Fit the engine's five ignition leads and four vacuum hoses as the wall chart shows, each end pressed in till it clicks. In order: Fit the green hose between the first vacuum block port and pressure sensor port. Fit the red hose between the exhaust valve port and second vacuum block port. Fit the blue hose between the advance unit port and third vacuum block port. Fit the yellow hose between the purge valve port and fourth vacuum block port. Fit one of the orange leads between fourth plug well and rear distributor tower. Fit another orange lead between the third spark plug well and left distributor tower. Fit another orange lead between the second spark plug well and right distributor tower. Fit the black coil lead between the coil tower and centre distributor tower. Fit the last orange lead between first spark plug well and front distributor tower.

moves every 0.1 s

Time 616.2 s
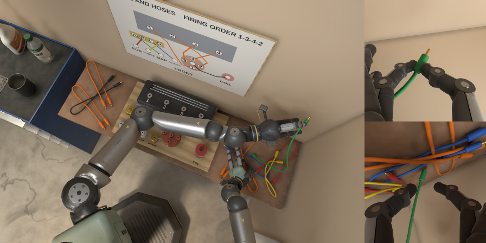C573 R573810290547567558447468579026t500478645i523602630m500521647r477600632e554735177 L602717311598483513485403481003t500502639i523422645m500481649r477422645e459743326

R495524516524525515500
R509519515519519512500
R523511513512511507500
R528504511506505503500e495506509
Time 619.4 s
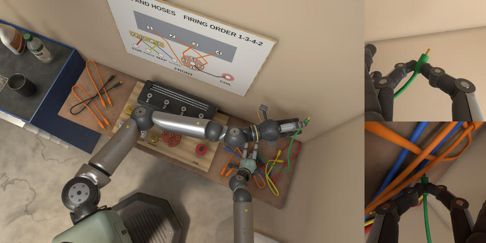C573 R590819300554560559479441578000t500491645i523602630m500506648r477599633e549748185 L602716311598483513485403481003t500502639i523422645m500481649r477422645e459743326

Rt500506499m500498499
Rt500506498m500492496
Rt500504498i500499501m500494497r500503497
Rt500502498m500495497r500503498
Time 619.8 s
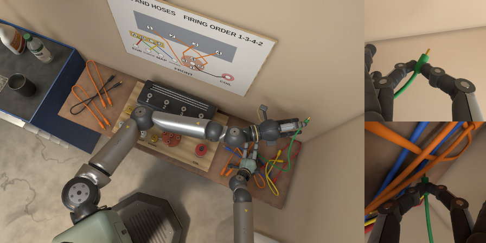C573 R590819300554560559479441578000t500493646i523602630m500506648r477599633e549748185 L602716311598483513485403481003t500502639i523422645m500481649r477422645e459743326

Rt500495499i500499500m500503498
Rt500487500i500501499m500512499r500504496
Rt500485500m500514500
Rt500488500m500512500
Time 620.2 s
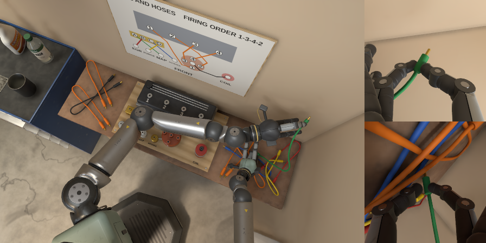C573 R590819300554560559479441578012t500484645i523602629m500514647r477602630e549748185 L602716311598483513485403481003t500502639i523422645m500481649r477422645e459743326

Rr500501499
hold
hold
hold
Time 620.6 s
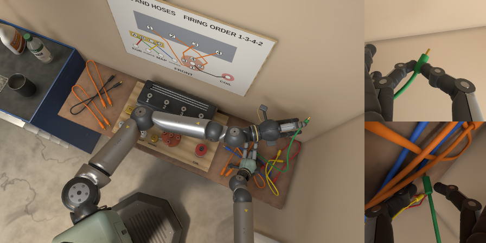C573 R590819300554560559479441578025t500478645i523603629m500521646r477602629e549748185 L602716311598483513485403481003t500502639i523422645m500481649r477422645e459743326

hold
R503497502493499498500
R507496505488500496500
R504496505491500497500
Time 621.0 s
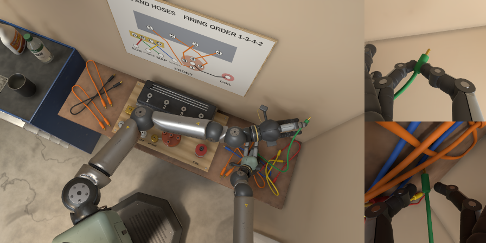C573 R592819302556564553477450584026t500477645i523603629m500521646r477602629e547747190 L602716311598483513485403481003t500502639i523422645m500481649r477422645e459743326

hold
L499499498
R500498498
hold
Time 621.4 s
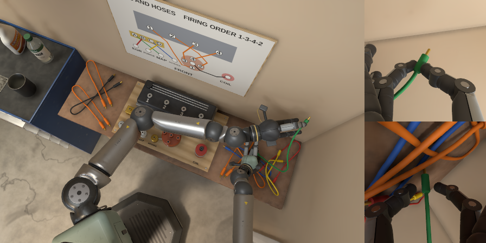C573 R592819302556564552477452584026t500477645i523603629m500521646r477602629e546746191 L602716311598483513485403481003t500502639i523422645m500481649r477422645e459743326

Rt500503500m500498500
R499498499499500500500t500505500m500496500
Rt500505500m500496500
R499498498t500505500m500495500
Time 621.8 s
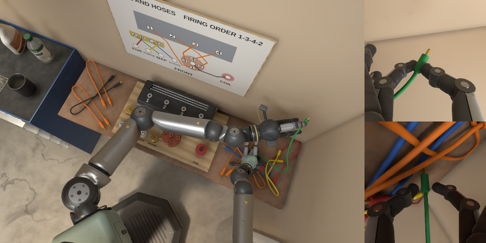C573 R592819302556565552477452585019t500481645i523603629m500518646r477602629e546746192 L602717311598483513485403481003t500502639i523422645m500481649r477422645e459743326

Rt500505500m500495500
Rt500505500
Rt500505500m500495500
Rt500505500m500495500
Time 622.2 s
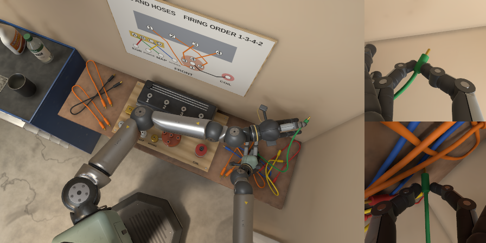C573 R592819302556565552477452585010t500486645i523603629m500514647r477602629e546746191 L602716311598483513485403481003t500502639i523422645m500481649r477422645e459743326

Rt500510495i500498502m500484493r500499501
Rt500526485i500495504m500462475r500496504
Rt500538472i500494505m500449452r500494505
Rt500538471i500494505m500448450r500494505
